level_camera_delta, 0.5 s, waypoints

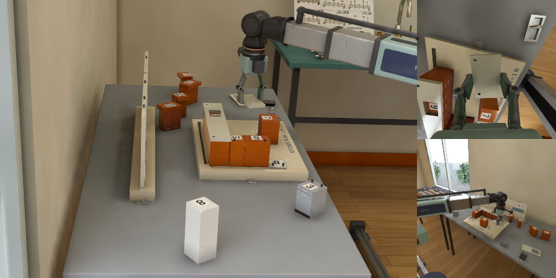R 159 633 1953, 0 100 1, 93 0 36, 53. Camera 717, 2 37 93, 100 -5 0

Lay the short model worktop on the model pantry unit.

R491469348500425500490
